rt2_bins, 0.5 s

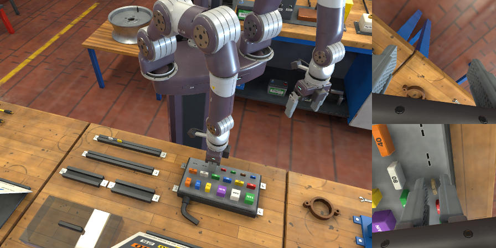R 354 -75 65, 0 0 -100, -83 55 0, 18. L 318 253 216, 0 0 -100, 0 100 0, 94. Base. Camera 816 -320 855, -64 20 -74, 29 96 0

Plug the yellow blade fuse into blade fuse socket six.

0 90 80 141 128 128 128 184 128 128 128 128 128 128 0 128 128 128
